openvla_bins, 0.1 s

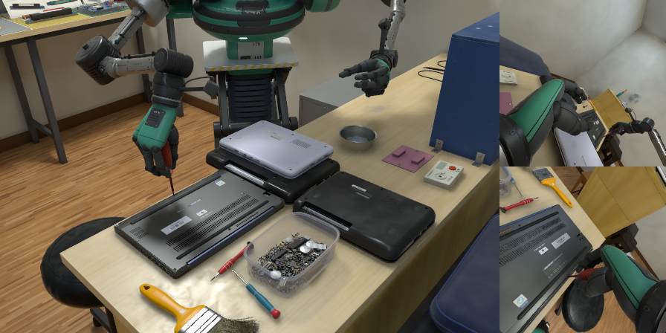R -177 4 967, 8 76 65, -48 60 -64, 9, tips 16 32 124, 24 58 125, 6 56 125, -10 43 56, -22 42 51. L 247 -215 1085, -89 27 -38, -46 -42 78, 42, tips 15 -18 124, 23 -75 126, 6 -75 125, -10 -40 66, -21 -39 60. Base. Camera 584, -2 -86 -51

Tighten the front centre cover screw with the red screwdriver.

128 128 128 128 136 133 2 127 128 128 128 128 128 128 128 128 128 128 128 128 128 128 128 128 128 128 128 128 112 128 128 128 128 128 128 128 128 128 128 128 128 128 128 128 128 128 128
